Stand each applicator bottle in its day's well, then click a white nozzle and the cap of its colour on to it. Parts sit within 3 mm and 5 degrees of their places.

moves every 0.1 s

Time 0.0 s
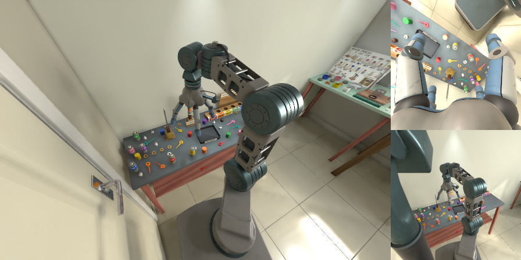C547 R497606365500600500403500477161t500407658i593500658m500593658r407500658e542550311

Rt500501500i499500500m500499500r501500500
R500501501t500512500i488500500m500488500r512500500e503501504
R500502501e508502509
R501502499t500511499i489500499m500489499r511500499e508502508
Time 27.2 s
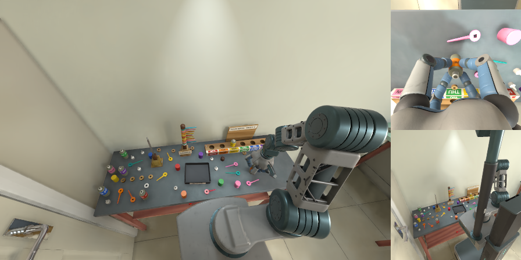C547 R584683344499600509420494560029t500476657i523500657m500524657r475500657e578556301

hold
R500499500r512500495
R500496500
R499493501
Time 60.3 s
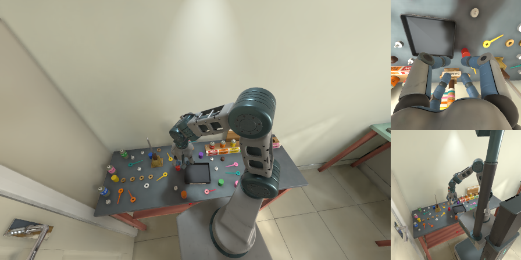C547 R480666347496599511421490560040t500471657i529500658m500530657r471500658e534555313

R447500484
R446500485501500502500e465512502
R445500487
R446500488
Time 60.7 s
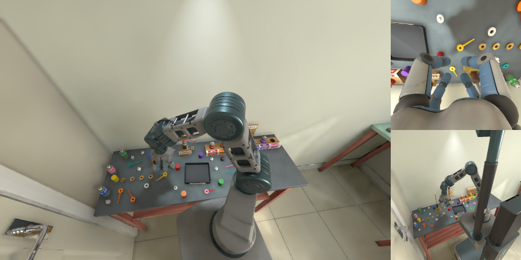C547 R456665341494599512421488560040t500471657i529500658m500530657r471500658e518559315

R445501492
R444501494501499501500
R445501498
R445501502
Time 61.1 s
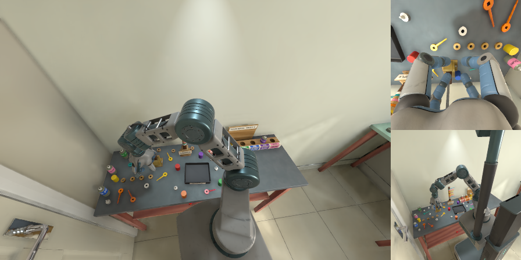C547 R432666339494599513421488560040t500471657i529500658m500530657r471500658e500565316

R445502509
R446502515501500502500
R450502523
R455502530
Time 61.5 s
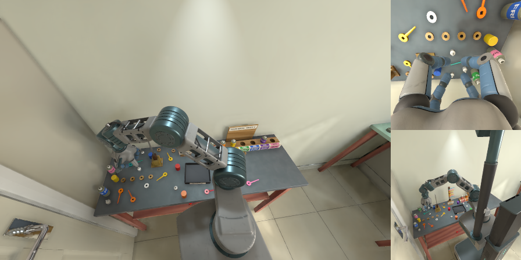C547 R410667346493599513421487560040t500471657i529500658m500530657r471500658e481574320

R458502536
R460503539e465530516
R463503538
R466503535
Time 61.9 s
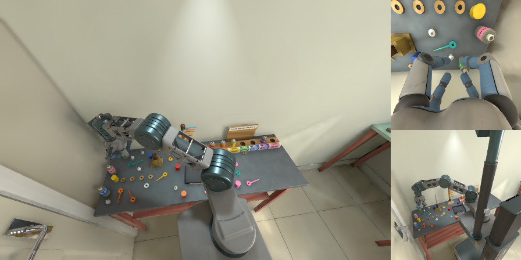C547 R393668362493599513421487560040t500471657i529500658m500530657r471500658e464586326

R471502529
R478502522
R488503513
R495505506
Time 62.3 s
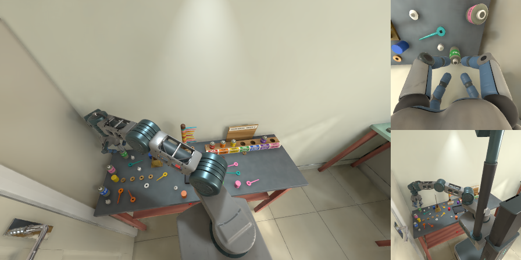C547 R385669370493599513421487560040t500471657i529500658m500530657r471500658e454596329

R499504502501500501500
hold
hold
hold
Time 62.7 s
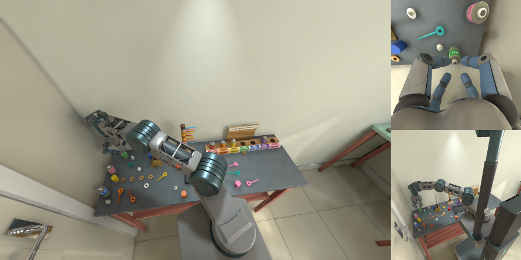C547 R385670370492599514421486560040t500471657i529500658m500530657r471500658e453596329

R501512500
R501523500
R500528500
R499524500t500505500i494500500m500495500r505500500
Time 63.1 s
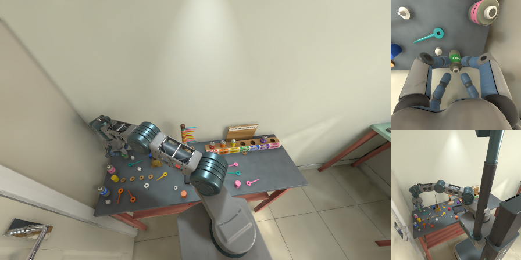C547 R385679370492599514421486560040t500471657i529500658m500530657r471500658e453599330

R500516500
R501508500t500505500i494500500r505500500
Rt500505500i494500500m500495500r506500500
Rt500501499i498500499m500499499r502500499
Rt500503498i493500497m500494497r507500497
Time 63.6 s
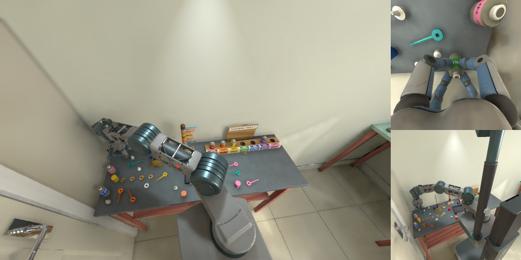C547 R385682370492599514421485560030t500476658i524500658m500526658r475500658e453601330

R500501500t500507497i488500494m500489495r512500494
Rt500509496i485500493m500486494r514500493
hold
Rt500505498i490500496m500491497r509500496
hold
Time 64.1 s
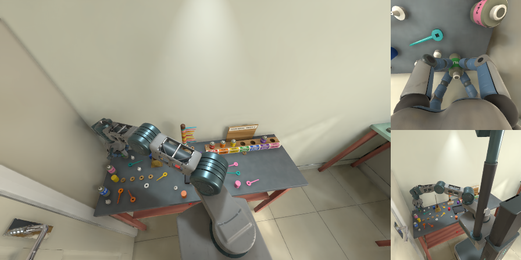C547 R385683370492599514421485560028t500477657i523500657m500524657r476500657e453601330

R500499500
R500496500
R500492500
R502485498
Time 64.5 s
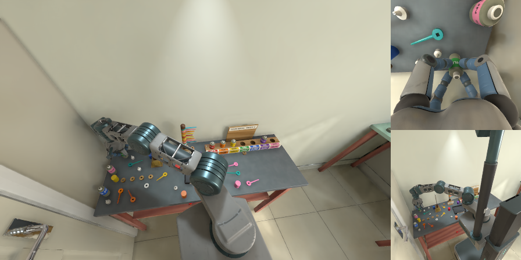C547 R385680370492599514421486560028t500477657i523500658m500524657r476500657e453600330

R505480496
R511477490e517481496
R519478483t500506497i488500494m500489495r511500495e523477495
R527480474500499500500t500507497i487500494m500488495r513500495
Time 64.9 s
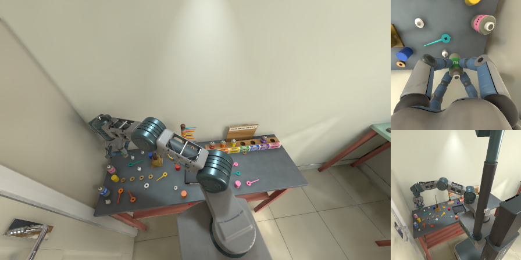C547 R391671364492599514421485559028t500477657i523500657m500524657r476500657e459593328

R533484468i486500493m500487494r513500494
R537489464
R540492463
R542495464
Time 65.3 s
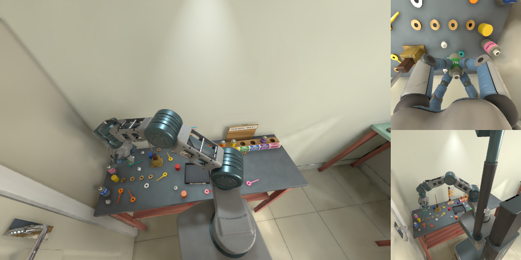C547 R407667349491599514421484559028t500477657i523500657m500524657r476500657e475579322

R544496468
R547497474
R551497481
R553497488499499499500
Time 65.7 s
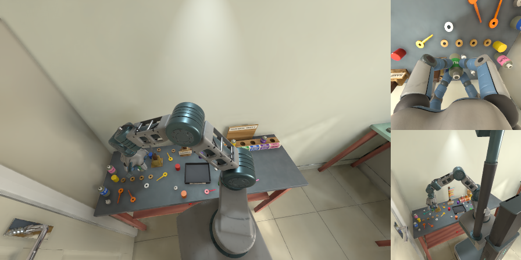C547 R428666339491599514420484559028t500477657i523500657m500524657r476500657e493568317

R554497493
R554497498
R555497502e544487495
R555497506
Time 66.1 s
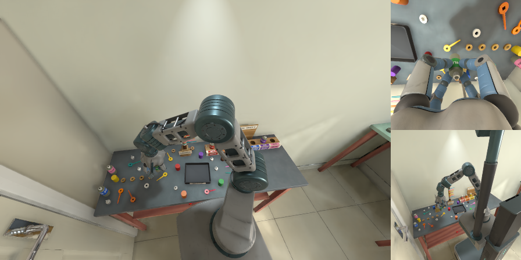C547 R451665339491599514420485558028t500477657i523500657m500524657r477500657e512561314

R555497508
R553498510i488500494m500489495r512500495
R553498511t500505498i489500495m500490496r510500496
R553497513t500506497i488500494m500489495r512500495
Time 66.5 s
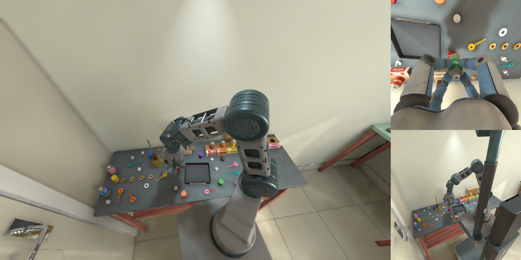C547 R474664343491599514420485558028t500477657i523500657m500524657r476500657e530556312

R553497515t500507497i486500494m500487494r513500494
R552498516
R552498517499500499500
R552498518
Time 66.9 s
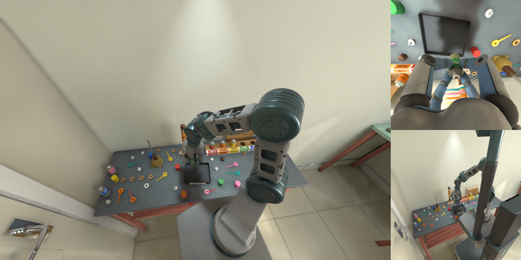C547 R497663350491599513420485558028t500477657i523500657m500524657r477500657e545553308

R551498518
R551498518
R551498518
R551499519500501499500
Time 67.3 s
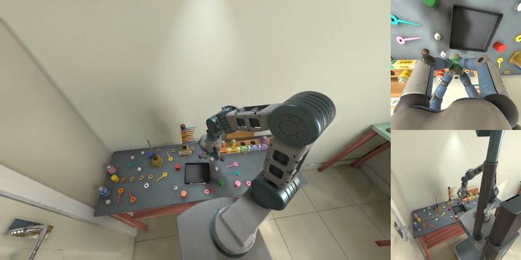C547 R519662358492599513420486558028t500477657i523500657m500524657r477500657e556552305

R551499519
R551499520
R551499520
R551500521e515506504
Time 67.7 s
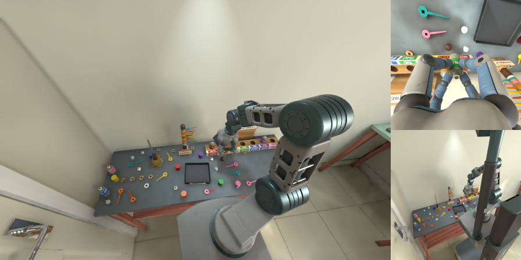C547 R541662366492599513420486558028t500477657i523500657m500524657r477500657e563552304

R550501521500501499500e515507507
R550502522
R549502523
R545504524
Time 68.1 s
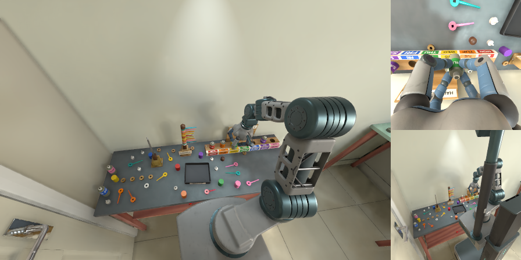C547 R562663376492599512420486559028t500477657i523500657m500524657r477500657e569555309

R541506525
R534509526
R528511527
R523511524
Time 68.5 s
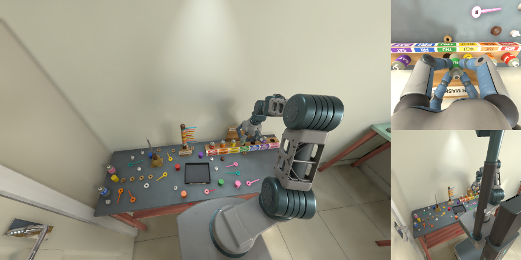C547 R576667387492599512420487559028t500477657i523500657m500524657r477500657e575560319

R518510519
R511508511
R504507505
Rt500504499i490500496m500492497r509500497
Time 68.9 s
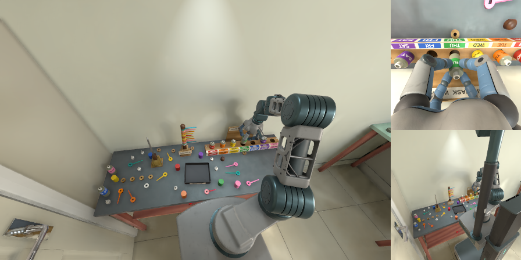C547 R580670392493599512420487559028t500477657i523500657m500524657r477500657e577564325

hold
Rr509500496
Rm500491496
R500500500
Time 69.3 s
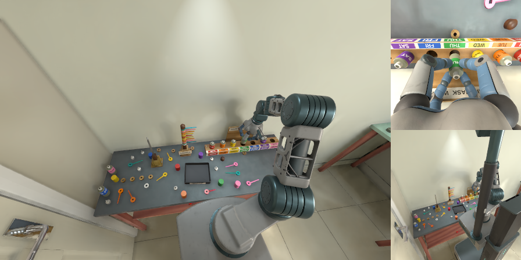C547 R580670392493599513420487559029t500477657i523500657m500524657r476500657e577564325

hold
hold
R500504499
R500509499
R500510499
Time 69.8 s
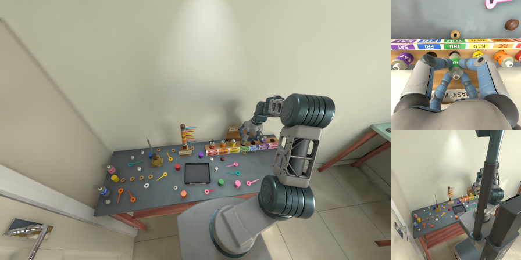C547 R580672391493599513420487559029t500477657i523500657m500524657r476500657e577564326

R499508500
R499508500
R500509500
R500510500
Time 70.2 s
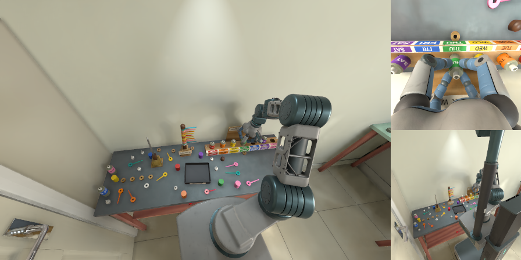C547 R580676391493599513420487559029t500477657i523500657m500524657r476500657e577566328

R500510500
R500509500
R500506500
R500503500
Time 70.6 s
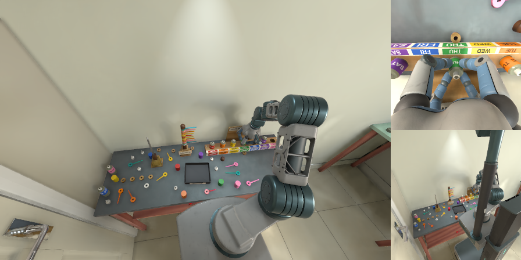C547 R580680391493599513420487559029t500477657i523500657m500524657r476500657e577568330

hold
hold
R500501500t500504498i492500496m500494497r507500497
R500502500t500501499i497500499m500498499r502500499
Rt500499500i501500500m500501500r499500500
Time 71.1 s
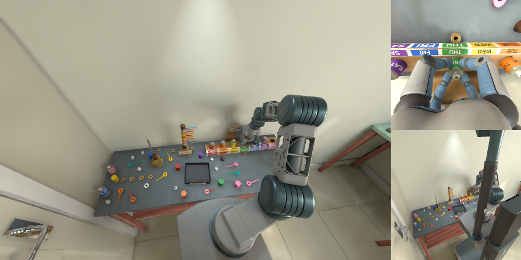C547 R580681391493599513420487559029t500477657i523500657m500525657r476500657e578568330

Rt500497500i503500500m500503500r497500500
Rt500496500i504500500m500504500r496500500
hold
Rt500497500i504500500m500501500
hold
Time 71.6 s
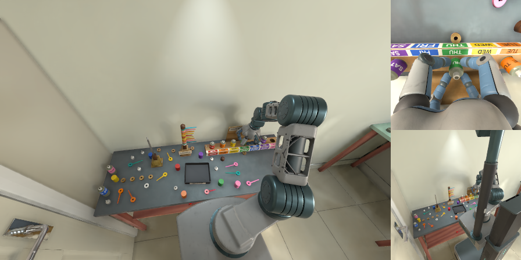C547 R580681391493599513420487559038t500471657i528500658m500529657r471500657e578568330

Rm500500501r499500500
hold
Rt500498500i502500500m500502500r498500500
R500496500m500502500
R500491500e501499493
R500486499
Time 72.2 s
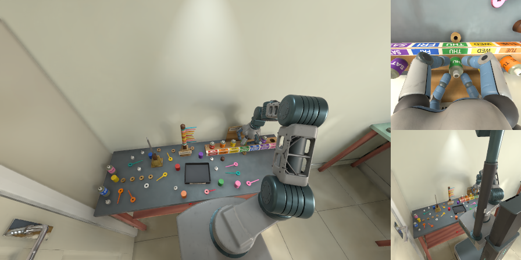C547 R580679391493599513420487559042t500469657i531500658m500530658r469500658e578567329

R499482499
R494481498
R489483495
R481485489
